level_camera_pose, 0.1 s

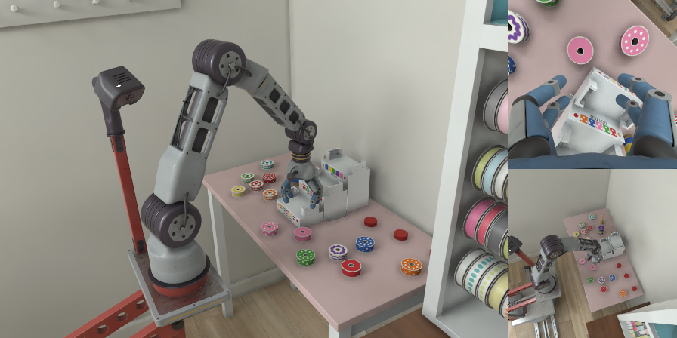R 115 743 1273, 0 100 0, -88 0 48, 75, tips 18 -46 146, 18 46 146, -18 46 146, -18 -46 146. Base. Camera 856, -3 44 90, 100 6 0
R529686568500600500412500548075t500500500i500500500m500500500r500500500 B500500500

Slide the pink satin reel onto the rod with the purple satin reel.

R528693558500600500412500548076
